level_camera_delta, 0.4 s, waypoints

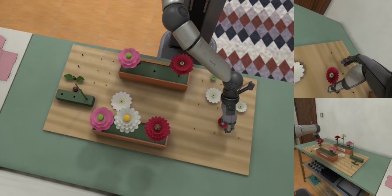R 304 1020 253, 0 100 0, 4 0 -100, 68, tips 13 -2 105, 20 78 106, 5 79 105, -9 34 56. Base. Camera 1859, -1 95 32, 100 1 0

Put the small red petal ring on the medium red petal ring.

R500530501498500500498t500503500i500501500m500498500r500500500
